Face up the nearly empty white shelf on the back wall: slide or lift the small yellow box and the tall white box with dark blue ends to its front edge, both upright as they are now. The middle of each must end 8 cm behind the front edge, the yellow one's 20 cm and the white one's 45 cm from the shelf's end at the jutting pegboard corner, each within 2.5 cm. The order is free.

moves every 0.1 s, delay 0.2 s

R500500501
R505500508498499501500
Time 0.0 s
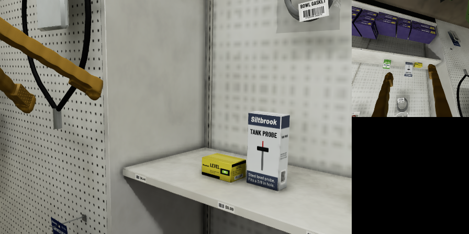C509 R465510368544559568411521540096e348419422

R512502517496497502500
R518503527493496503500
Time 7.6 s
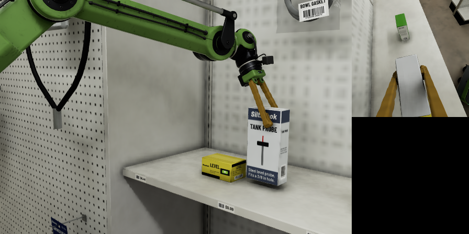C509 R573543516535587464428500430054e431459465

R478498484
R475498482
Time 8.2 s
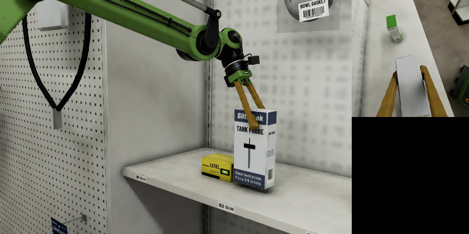C509 R560543507535587465429501430054e422449459

R483505485
R489508489
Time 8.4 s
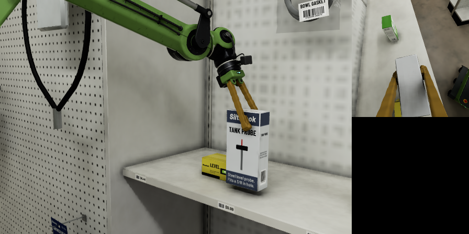C509 R553543502536587465430500429054e415442455

R495508494
R498505497
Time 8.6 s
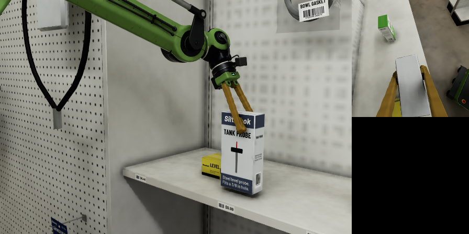C509 R551545500535587465430500429054e414441454

hold
R500500499
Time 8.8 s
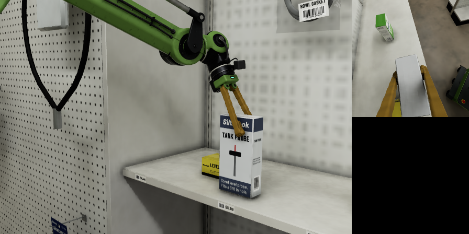C509 R550546499535587465429500429054e413441453

hold
hold
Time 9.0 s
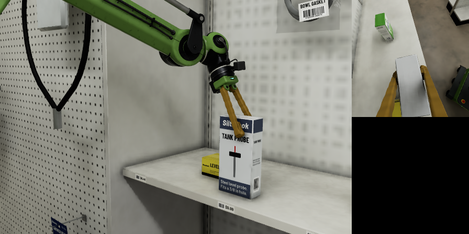C509 R550547499535587465429500429054e414441453

hold
R500500498500500500526
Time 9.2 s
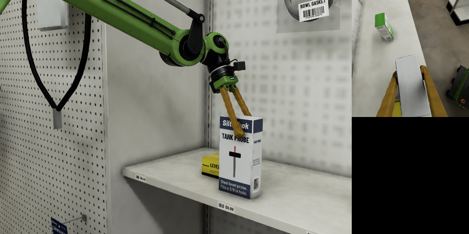C509 R550547500535587465429500429054e414441454

hold
hold
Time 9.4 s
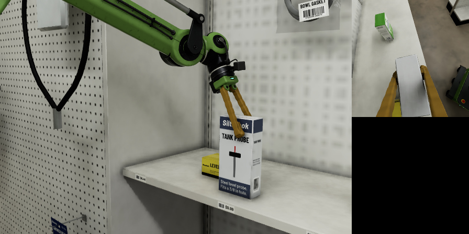C509 R550547500535587465429500429054e414441454

hold
hold
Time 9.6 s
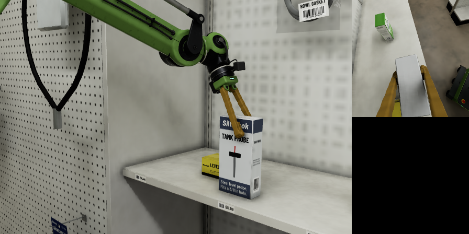C509 R550547499535587465429500429060e414441453

hold
hold
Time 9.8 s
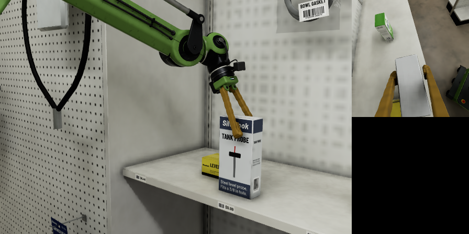C509 R550547499535587465429500429077e414441454

hold
R500498500500500500516
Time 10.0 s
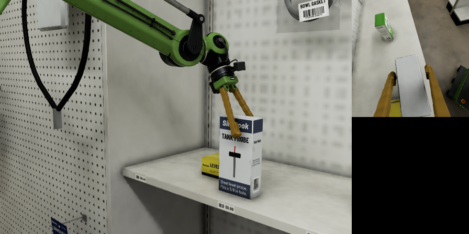C509 R550547499535587465429500429080e414441454

R497491502
R493483505
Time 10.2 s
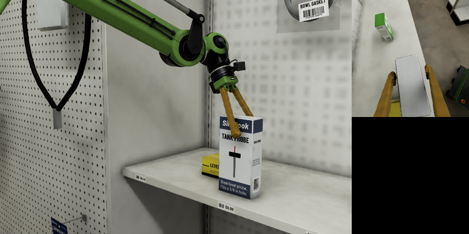C509 R550547499535587465429500429080e414441454

R489476510501500500500
R486472516502500500500
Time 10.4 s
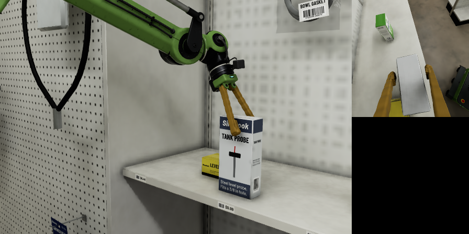C509 R549545500535587465429500429082e413441454

R481472525506499501500
R477476532510498501500
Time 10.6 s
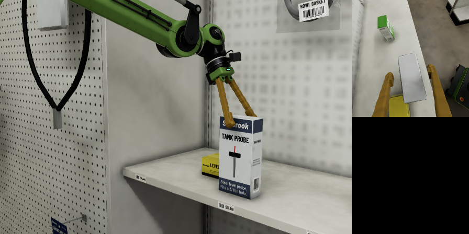C509 R546538504535587466429501429096e409438453

R478486535514497501500
R481496536517497501500
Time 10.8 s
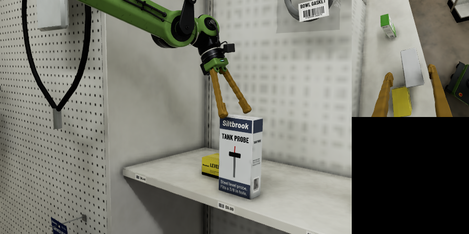C509 R541533511535590472430505429096e405436452

R485506532518497502500
R488515528519497502500
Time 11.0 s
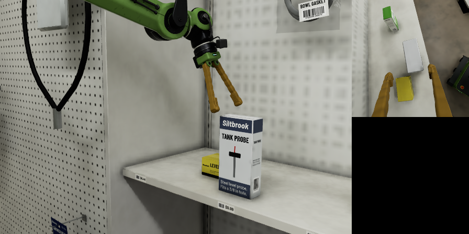C509 R538532518535592480431511428096e403434452

R493524524519497502500
R497529520519497502500
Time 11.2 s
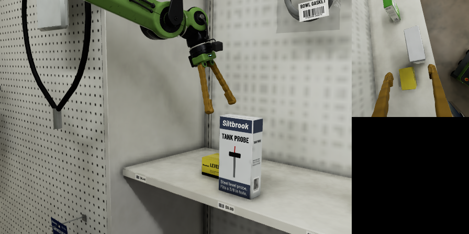C509 R534533524534594493433519429096e400433450

R500536517519497503500
R502540515518497502500
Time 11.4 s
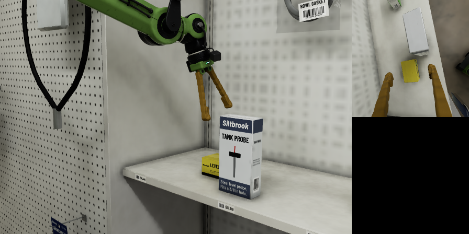C509 R533541531533594509434530431096e400433449

R504539513513497502500
R503534510508498501500
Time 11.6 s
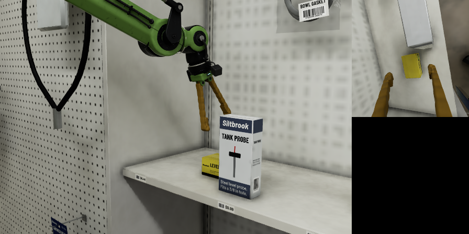C509 R533547533531593519434536433096e402433449

R502527507504499501500
R501519504
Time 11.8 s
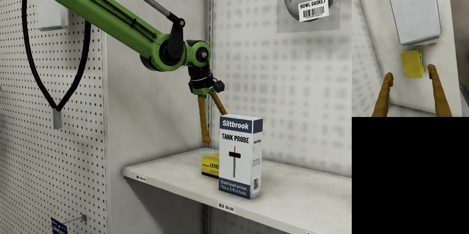C509 R534555536530591527435540435096e405435450

R501510501
hold
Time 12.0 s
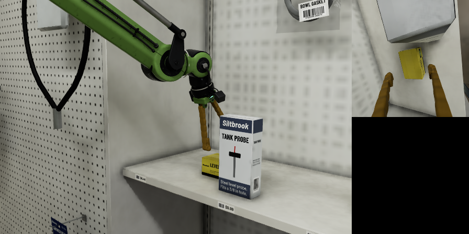C509 R534561538530591529436542436096e408437451

hold
hold
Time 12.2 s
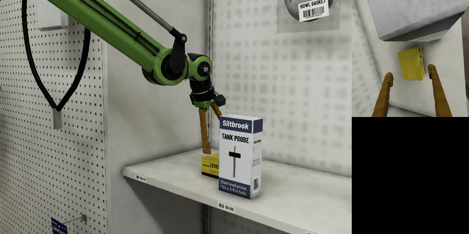C509 R535563538529591529436542436096e410438452

R503507499500501500500
R505515500
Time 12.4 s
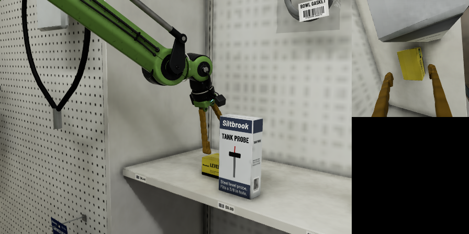C509 R535563538529591529436541436096e410438452

R508522503500501500500
R509524505
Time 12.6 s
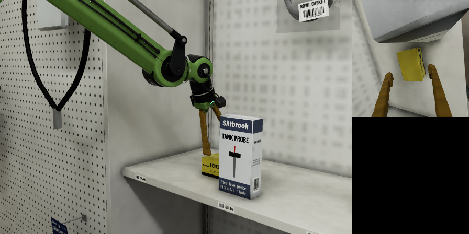C509 R536566538530591529435542436096e412440453

R508525506
R508524507
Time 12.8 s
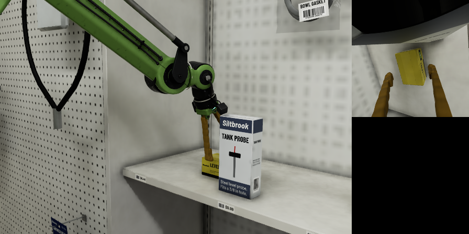C509 R537571540530591529435542437096e415443456

R507521506
R506517504
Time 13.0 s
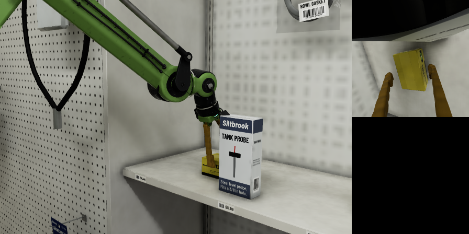C509 R539577541530591529435542437096e418446458

R504512502
R503508502
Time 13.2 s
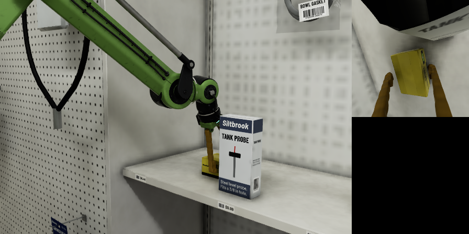C509 R541581543530591529435542437096e421448459

R502504501
hold
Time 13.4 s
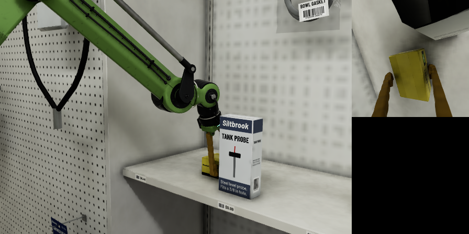C509 R541582543530591529435542437096e422449460

hold
R500499498500500500491
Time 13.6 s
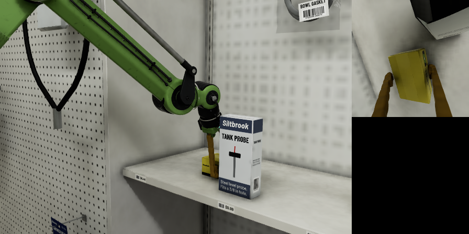C509 R541583544530591529435541437096e423450461

hold
hold
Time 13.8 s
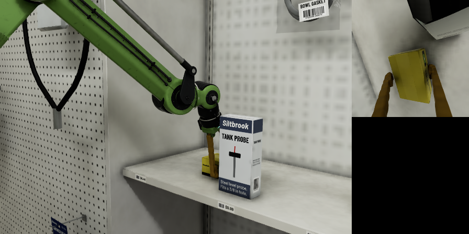C509 R541583544530591529435541437096e422450460

hold
hold
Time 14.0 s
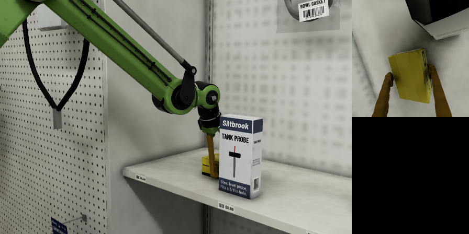C509 R541583543530591529435541437093e422450460

hold
R497500499500500500496
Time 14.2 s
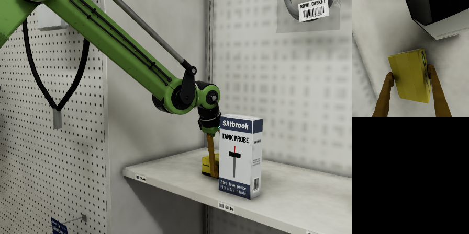C509 R541583543530591529435541437091e422450460

R490500500
R481500500
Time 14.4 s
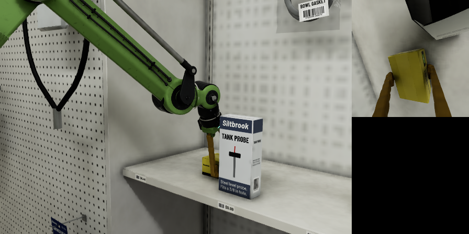C509 R541583543530591529435541437090e422449460

R474499501
R468499501
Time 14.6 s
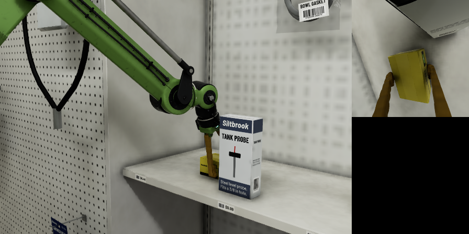C509 R537583544530591529435541437090e420448460

R461499502500499500500
R458499502
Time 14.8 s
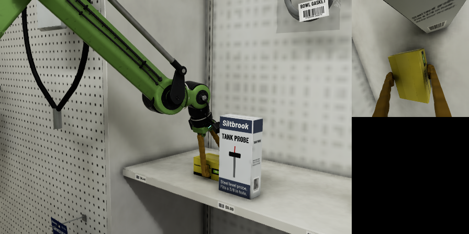C509 R533583544530591529435541437090e419447460

R458499501
R462500501500499501500
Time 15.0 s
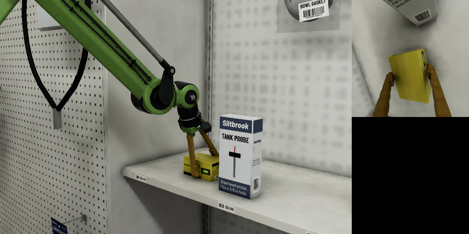C509 R521583545530591529435542436090e412442459

R469499501
R477499501
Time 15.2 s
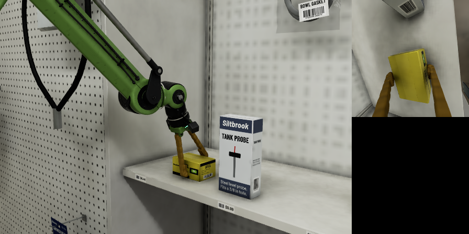C509 R515583545530591529435542436090e409440459

R483499500
R489499499
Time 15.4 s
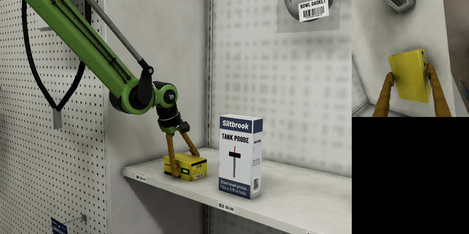C509 R509583546530591529436541436090e406438459

hold
hold
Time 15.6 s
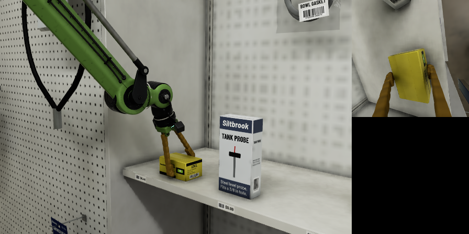C509 R505583546529591529436541436090e403437458

hold
hold
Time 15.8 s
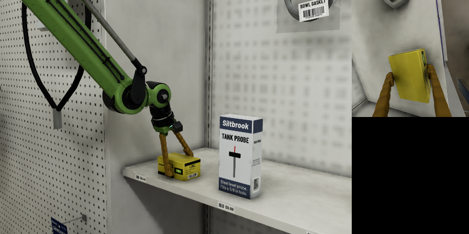C509 R505583546529591529435541436090e403437458

hold
R501500500
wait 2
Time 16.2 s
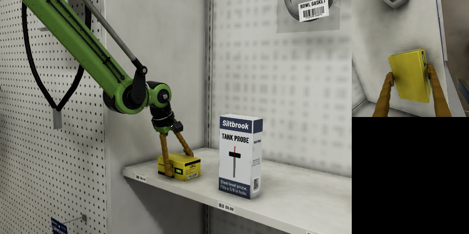C509 R505583546529591529435541436090e403437458

hold
R500500499500500500510
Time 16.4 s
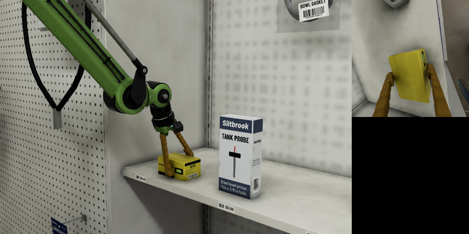C509 R505583546529591529435541436090e403437458

hold
hold
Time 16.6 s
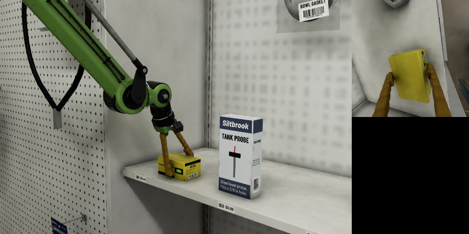C509 R505583546529591529435541436090e403437458

hold
R499494498
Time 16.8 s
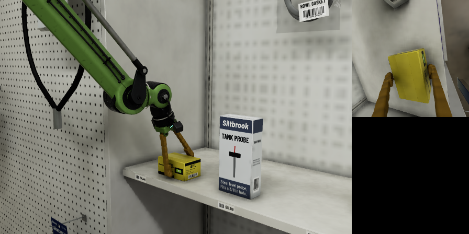C509 R505583546529591529435541435096e403437459

R496486495
R493477491
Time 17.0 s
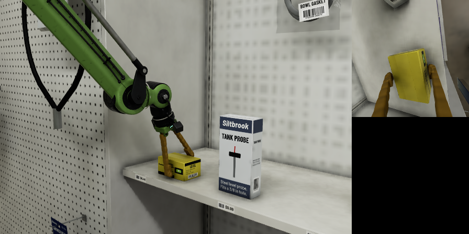C509 R505583546529591529435541435096e403437458

R490469488
R487462486
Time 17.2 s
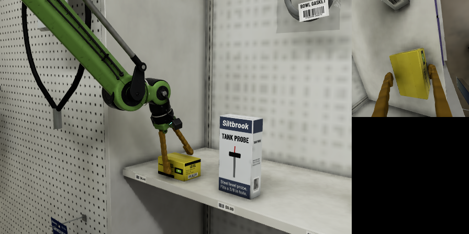C509 R504580545529591529435541435096e402436457

R484456483
R484456481
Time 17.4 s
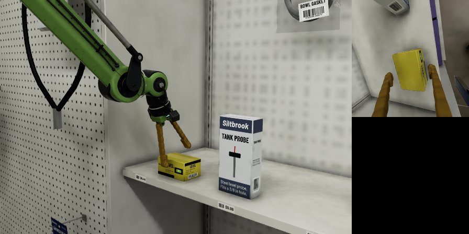C509 R501570542529591529435541435096e394430451

R484459481
R486466484
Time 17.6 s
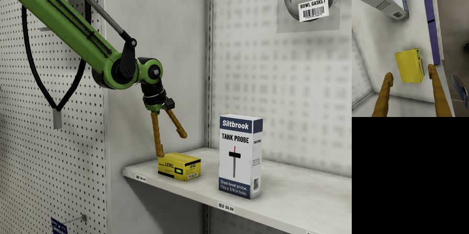C509 R497561538529591529435541435096e386426445

R488473486
R492483490
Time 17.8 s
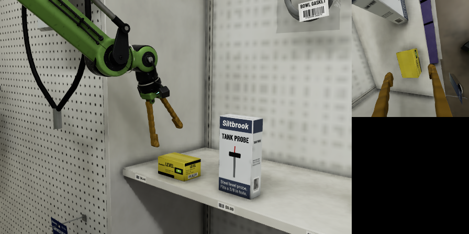C509 R493553535529591529435541435096e380424440

R497492495
R500498498
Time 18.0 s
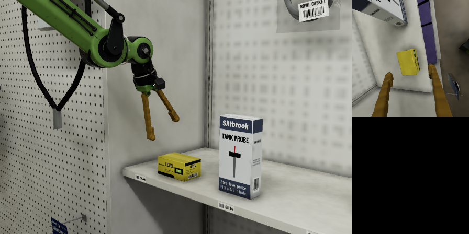C509 R492550533529591529435541435096e377423438

hold
hold
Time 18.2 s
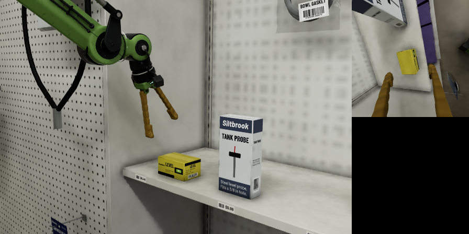C509 R491549533529591529435541436096e376422437

hold
hold
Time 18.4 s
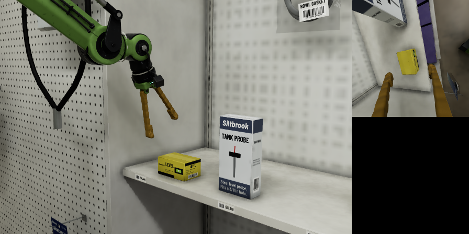C509 R491549533529591529435541436096e376422437

hold
hold
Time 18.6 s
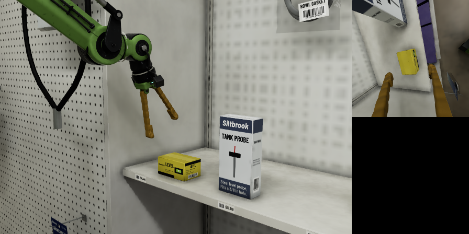C509 R491549533529591529435541436096e376422437

hold
hold
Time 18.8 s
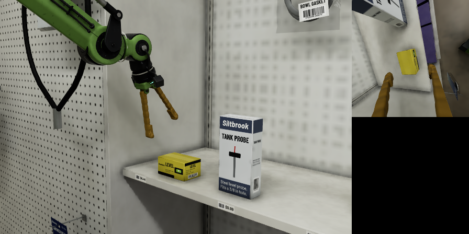C509 R491549533529591529435541436096e376422437

hold
hold
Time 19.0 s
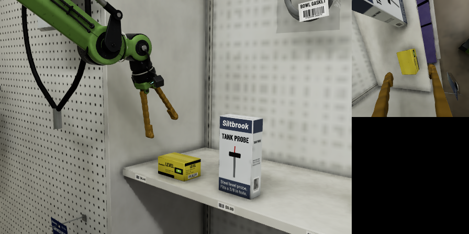C509 R491549533529591529435541436096e376422437

hold
hold
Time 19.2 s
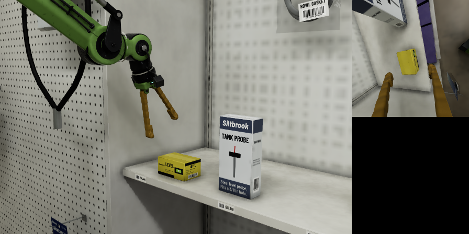C509 R491549533529591529435541436096e376422437

done
